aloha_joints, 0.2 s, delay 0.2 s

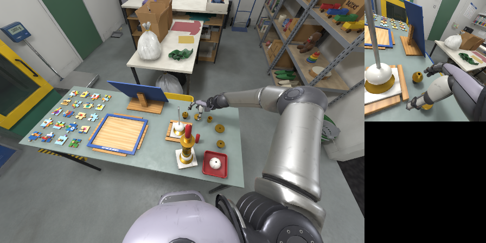R joints 109 37 29 83 15 -21 -58, 553 -116 95, -20 41 -89, 90 44 0, 76, tips 13 -5 105, 20 84 105, 5 83 105, -8 34 55. Torso joints 819. Base. Head -5 57. Camera 121 -8 679, 55 -5 -84, -9 -100 0
[1.895, 0.639, 0.511, 1.457, 0.262, -0.371, -1.017, 0.95, 0.013, -0.005, 0.105, 0.020, 0.084, 0.105, 0.005, 0.083, 0.105, -0.008, 0.034, 0.055, 0.819, 0.000, 0.000, 0.000, -0.091, 0.988]

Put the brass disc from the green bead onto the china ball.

[1.830, 0.722, 0.548, 1.438, 0.331, -0.253, -0.982, 0.95, 0.013, -0.005, 0.105, 0.020, 0.084, 0.106, 0.005, 0.083, 0.105, -0.008, 0.034, 0.056, 0.819, 0.000, 0.000, 0.000, -0.089, 0.985]
